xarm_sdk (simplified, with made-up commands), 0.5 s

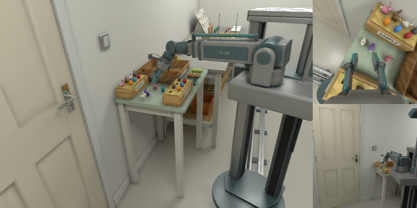R 136 -605 143, 28 -48 -83, -66 -72 19, 39. Base. Camera 1067 265 680, -64 -59 -49, -65 76 -7
arm.set_servo_cartesian([135.8, -605.2, 142.9, 167.2, -31.6, -35.8])
arm.set_gripper_position(343)
base.move(0.0, 0.0, 0.0)

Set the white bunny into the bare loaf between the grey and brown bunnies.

arm.set_servo_cartesian([166.1, -636.7, 114.3, 175.4, -43.4, -60.6])
base.move(-0.1, -0.1, 0.0)
